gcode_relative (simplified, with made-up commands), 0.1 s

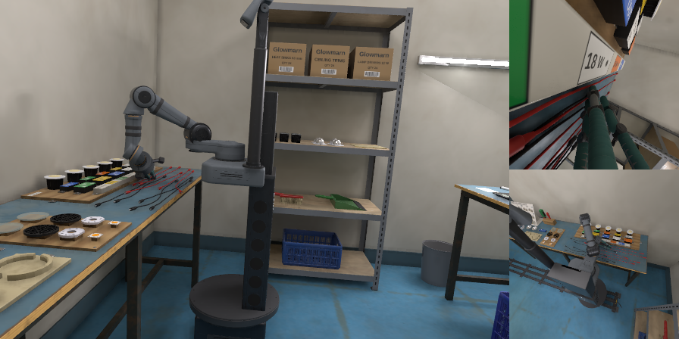R 464 -112 783, 3 -87 -49, 87 -22 45, 23. Base. Camera -154 1601 1124, 6 -99 -16, -100 -7 6

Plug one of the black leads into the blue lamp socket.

G91 G1 X0.0 Y0.0 Z0.0 A0.0 B0.0 C0.0 S0.0
